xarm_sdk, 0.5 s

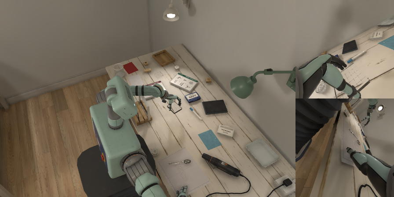R 253 -294 -10, 19 -12 -97, 53 85 0, 24, tips 47 87 63, 23 120 82, 3 128 87. L 501 289 81, 9 -33 -94, -99 -12 -5, 67, tips 13 8 104, 18 -71 105, 4 -71 106. Base. Camera -72 -748 1462, 23 64 -74, 92 -40 -6
right.set_servo_cartesian([253.4, -293.9, -9.6, 179.9, 12.9, 148.2])
right.set_gripper_position(258)
right.move_thumb(46.7, 87.0, 62.5)
right.move_index(22.5, 120.0, 82.3)
right.move_middle(3.1, 128.1, 86.7)
left.set_servo_cartesian([500.6, 289.2, 80.8, -176.7, -20.0, -84.4])
left.set_gripper_position(702)
left.move_thumb(12.8, 8.0, 104.0)
left.move_index(17.5, -71.4, 105.4)
left.move_middle(3.5, -70.8, 105.6)
base.move(0.0, 0.0, 0.0)

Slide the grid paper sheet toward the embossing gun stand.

right.set_servo_cartesian([252.4, -298.4, 34.3, 181.8, 12.9, 148.4])
right.set_gripper_position(219)
right.move_thumb(46.7, 86.9, 62.5)
right.move_index(22.5, 119.5, 82.5)
right.move_middle(6.0, 123.2, 90.9)
left.set_servo_cartesian([464.6, 203.5, 73.5, -176.8, -20.0, -81.0])
left.set_gripper_position(542)
left.move_thumb(13.3, -0.6, 105.9)
left.move_index(17.3, -65.8, 105.3)
left.move_middle(3.4, -67.3, 105.3)
base.move(0.0, -0.1, 0.0)
